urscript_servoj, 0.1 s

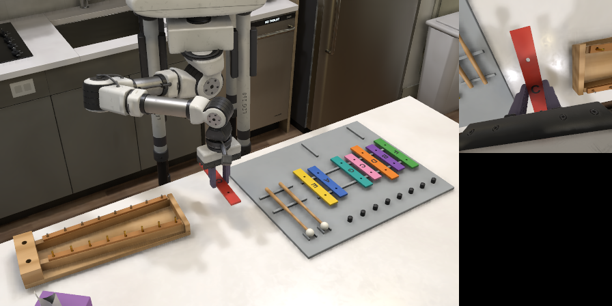R joints 65 101 -78 128 -74 93 45, 607 5 114, 0 0 -100, 34 -94 0, 29. Torso joints 637. Base. Camera 1746 -129 1041, -80 11 -59, 14 99 0
servoj([1.1294, 1.7577, -1.3646, 2.2275, -1.2966, 1.6189, 0.7793])
rq_move(187)
set_torso([0.637])
set_base([0.000, 0.000, 0.0000])

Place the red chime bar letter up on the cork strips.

servoj([1.2454, 1.7399, -1.3669, 2.1773, -1.3192, 1.6485, 0.6305])
rq_move(211)
